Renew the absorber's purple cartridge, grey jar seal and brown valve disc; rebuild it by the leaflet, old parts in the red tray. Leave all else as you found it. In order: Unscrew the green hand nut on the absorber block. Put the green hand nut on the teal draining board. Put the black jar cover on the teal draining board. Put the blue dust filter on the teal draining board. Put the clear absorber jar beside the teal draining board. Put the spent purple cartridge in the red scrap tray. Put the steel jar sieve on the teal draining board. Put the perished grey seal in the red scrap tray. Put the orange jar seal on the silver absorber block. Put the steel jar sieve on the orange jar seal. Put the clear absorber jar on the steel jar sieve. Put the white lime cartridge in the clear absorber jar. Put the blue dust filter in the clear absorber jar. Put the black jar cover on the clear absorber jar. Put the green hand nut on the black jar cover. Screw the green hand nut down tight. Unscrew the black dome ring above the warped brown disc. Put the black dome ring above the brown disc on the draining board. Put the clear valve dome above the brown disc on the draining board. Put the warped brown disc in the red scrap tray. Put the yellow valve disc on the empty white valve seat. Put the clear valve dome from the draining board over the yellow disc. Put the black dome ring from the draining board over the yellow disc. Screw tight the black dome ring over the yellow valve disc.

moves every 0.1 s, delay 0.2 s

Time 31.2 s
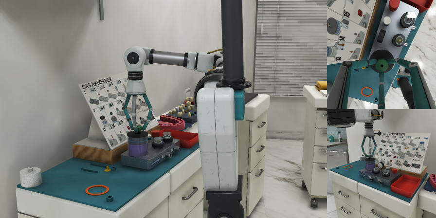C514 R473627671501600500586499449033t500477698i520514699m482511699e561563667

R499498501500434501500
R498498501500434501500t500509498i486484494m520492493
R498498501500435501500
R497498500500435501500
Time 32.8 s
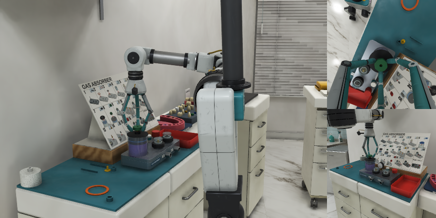C514 R473627671500600500410500543036t500473699i520513699m479509699e561563667

Rt500498500m499502500
R501498499500501500500t500500499
R500499499500518500500t500501500i502500500m497503500
R500499499500541500500i502500500
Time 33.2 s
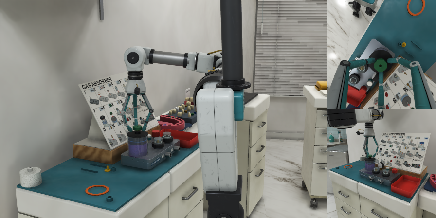C514 R472627671500600500407500537042t500471699i523514699m477512700e561564667

R500499498500557500500t500500501
R500498498501564500500
R501498498501565500500
R501498498500565500500t500499500
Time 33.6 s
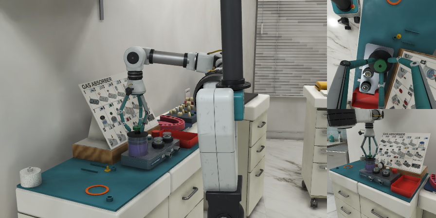C514 R472627671500600500436500577045t500471699i525514699m475515700e561564667

R501499499500565500500
R501499499500566500500
R500499499500566500500
R500498498500566500500
